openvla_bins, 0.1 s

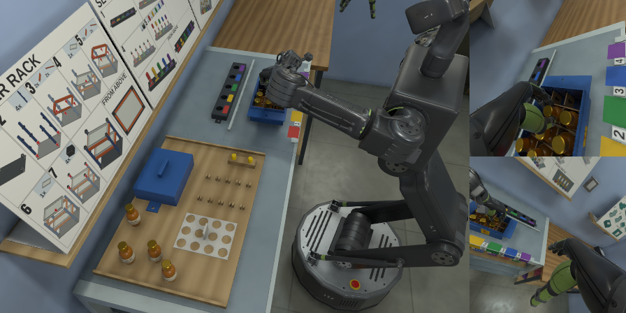R 462 -544 1293, 0 66 75, -88 -36 32, 96, tips 15 -12 123, 21 106 124, 4 106 125, -13 107 122, -28 104 102. L 153 -273 1398, 1 65 76, 52 64 -57, 19, tips 15 -31 125, 24 -64 125, 6 -65 125, -10 -43 57, -22 -42 52. Base. Camera 1778, 0 -66 -75

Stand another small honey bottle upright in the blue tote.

128 128 128 128 128 128 255 128 128 128 128 128 128 128 128 128 128 128 128 128 128 128 128 128 128 128 128 128 9 127 129 128 128 128 128 128 128 128 128 128 129 128 128 128 128 128 128
